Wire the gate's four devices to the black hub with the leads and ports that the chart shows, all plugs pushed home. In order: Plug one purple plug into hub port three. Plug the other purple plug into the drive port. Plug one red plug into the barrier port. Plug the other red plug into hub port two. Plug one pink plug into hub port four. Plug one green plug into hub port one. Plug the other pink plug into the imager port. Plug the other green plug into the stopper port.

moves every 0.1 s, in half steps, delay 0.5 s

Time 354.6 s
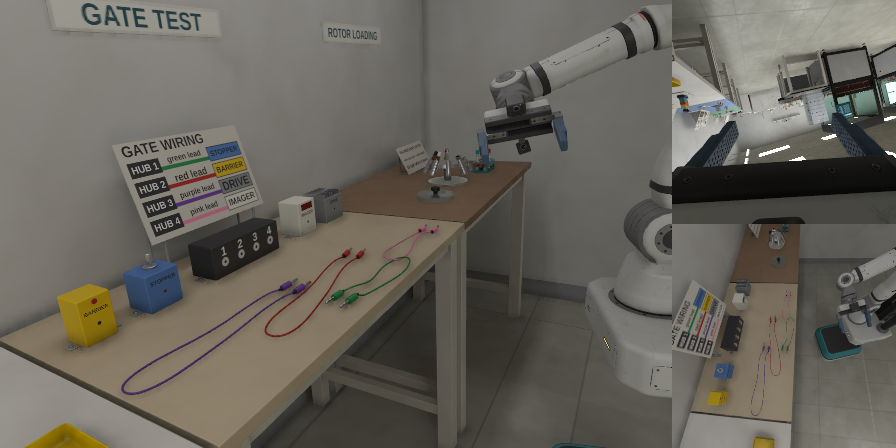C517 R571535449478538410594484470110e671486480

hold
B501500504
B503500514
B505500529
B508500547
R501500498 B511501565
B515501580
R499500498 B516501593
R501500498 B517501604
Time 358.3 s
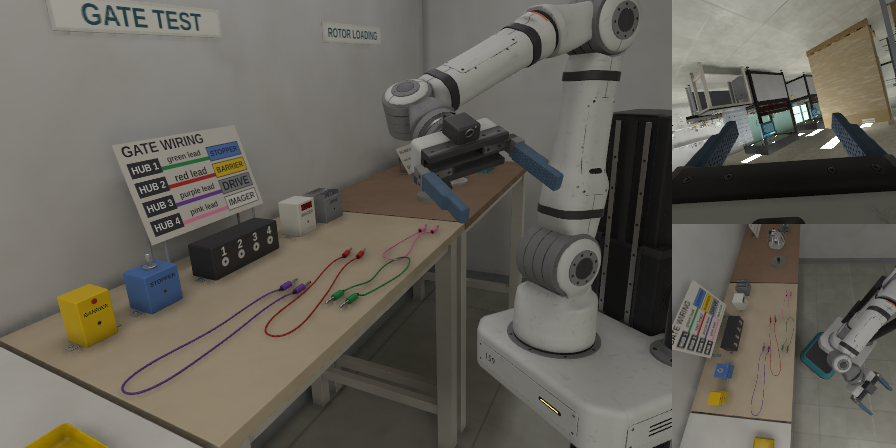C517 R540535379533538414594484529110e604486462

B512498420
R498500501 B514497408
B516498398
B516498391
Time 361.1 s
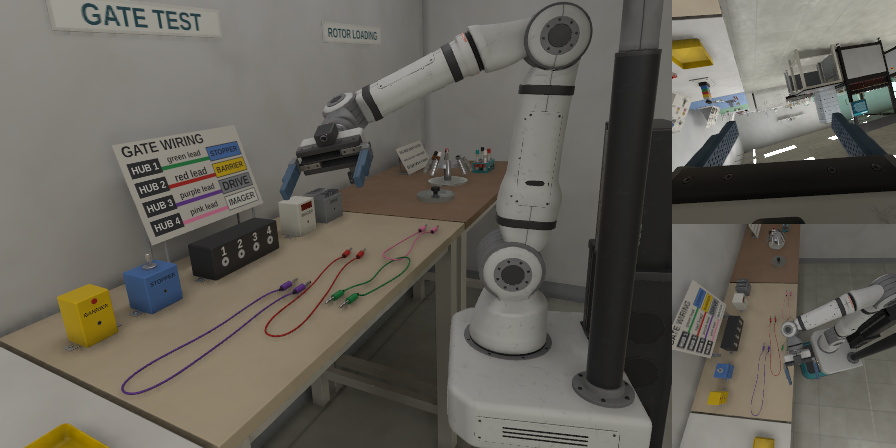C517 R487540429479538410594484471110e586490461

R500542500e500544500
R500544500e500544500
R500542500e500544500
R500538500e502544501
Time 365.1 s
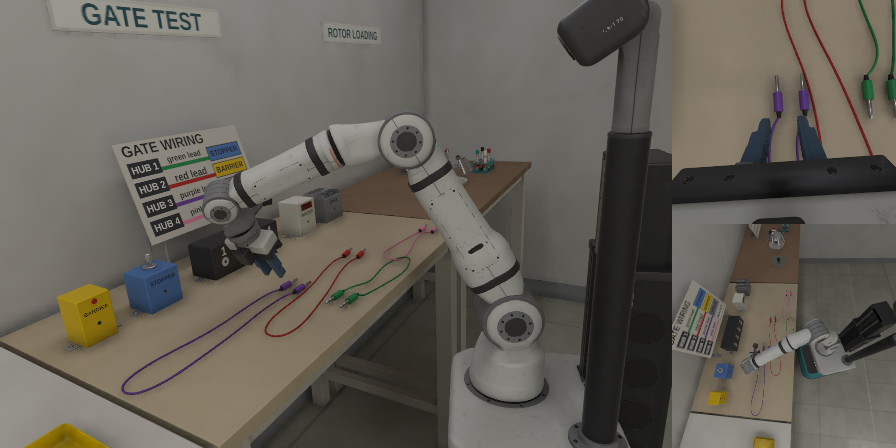C517 R453603506532582548584499445030e523528468

R510514507
R521526512
R525534515
R518532511
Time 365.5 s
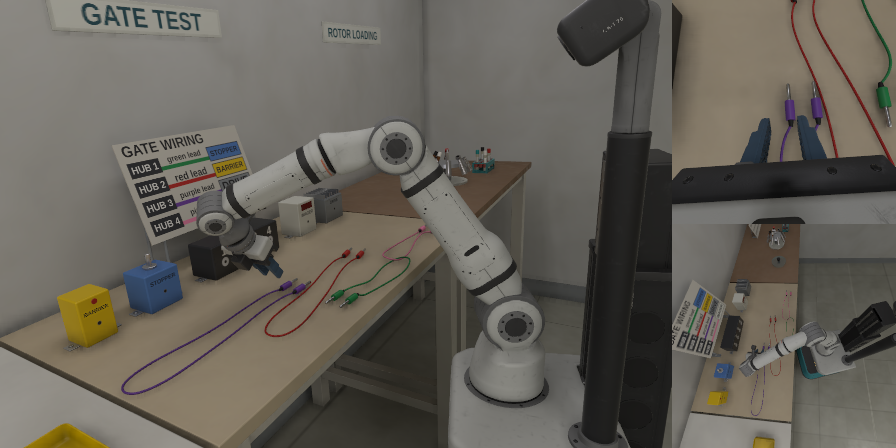C517 R452603508534578552584500445030e521529468

R510530509
R506526508
R503518505
R502510501
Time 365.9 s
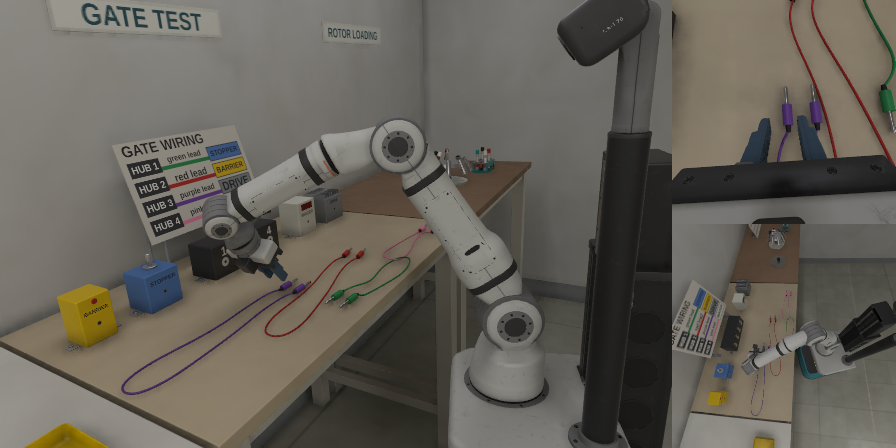C517 R456608510534578552584500445030e522528469

hold
hold
R500500500500500500469
hold
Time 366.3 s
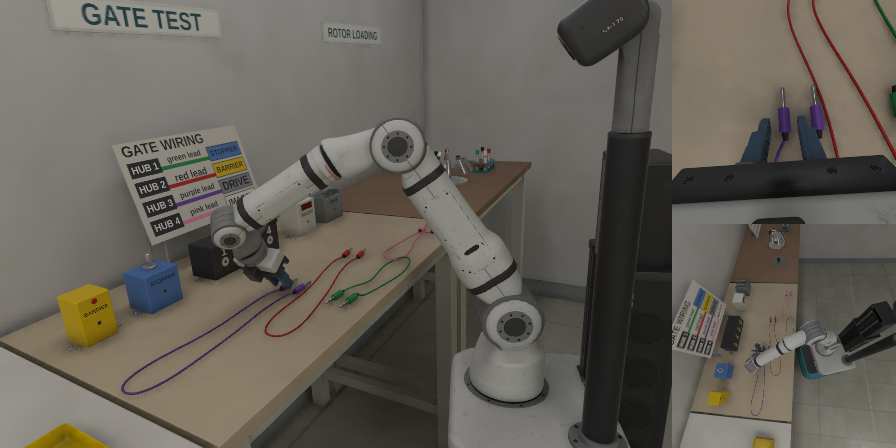C517 R457613512534578552584500445030e522529470

hold
hold
hold
hold
hold
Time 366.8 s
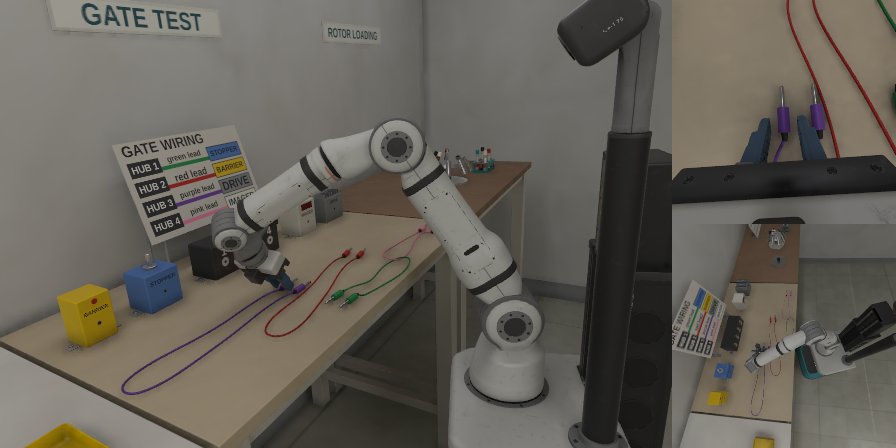C517 R457614512534578552584500445025e522529470

hold
R501470504
R501444511498498499500
R502434521498488499500
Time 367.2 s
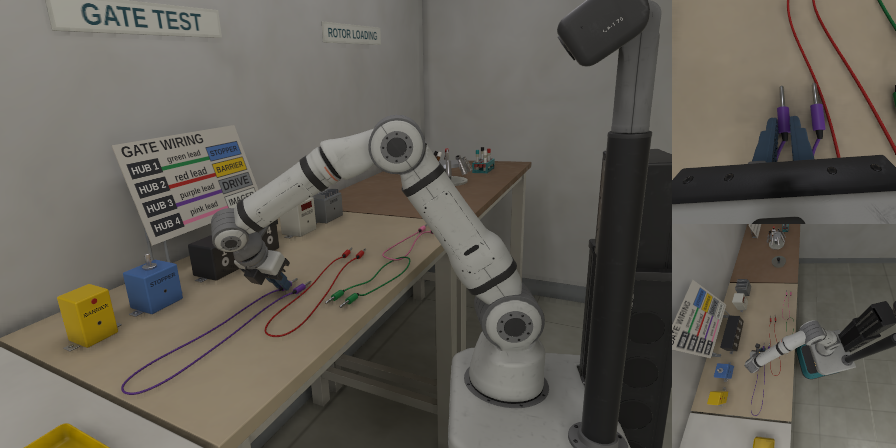C517 R457614512534578552584500445013e522529470

R502448530498476499500
R499468533500468500500
R499486535499464502500
R497498534498462501500
R497500534498460501500
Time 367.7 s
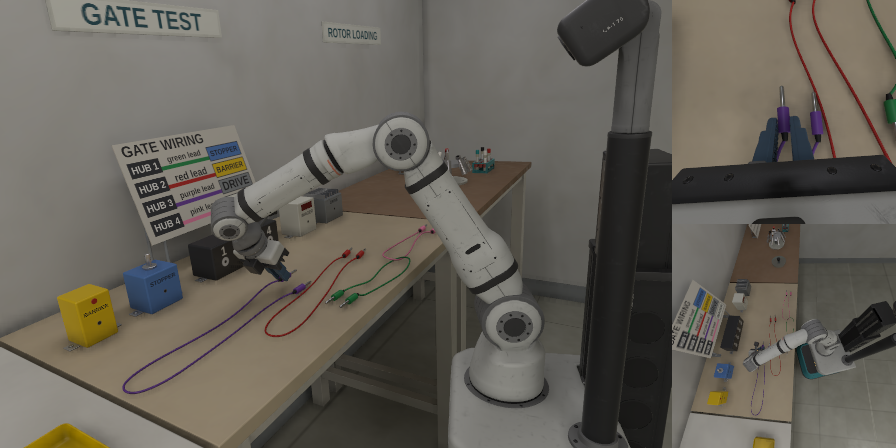C517 R457607513533579552584500446013e524528470

R497500532500460500500
R497498532500460500500
R498498531499460502500
R498498531499462502500
